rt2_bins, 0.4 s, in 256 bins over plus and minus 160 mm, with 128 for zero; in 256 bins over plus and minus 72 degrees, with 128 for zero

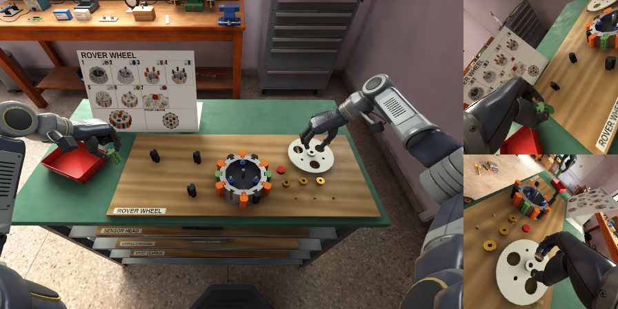R 584 -284 84, 0 1 -100, 0 100 1, 38, tips 15 20 125, 24 73 125, 6 73 125, -10 40 66, -21 39 59. L 491 348 158, 0 0 -100, -87 49 0, 8, tips 16 -31 124, 16 -63 125, 7 -45 63, -11 -43 56, -22 -42 51. Base. Head 0 52. Camera 109 0 638, 61 0 -79, 0 -100 0

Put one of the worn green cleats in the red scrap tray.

0 128 128 128 128 128 128 155 128 128 128 128 128 128 128 128 128 128 128 128 128 128 128 150 215 127 128 128 179 255 128 128 128 128 128 128 128 128 128 128 128 128 128 128 128 128 128 128 128 128
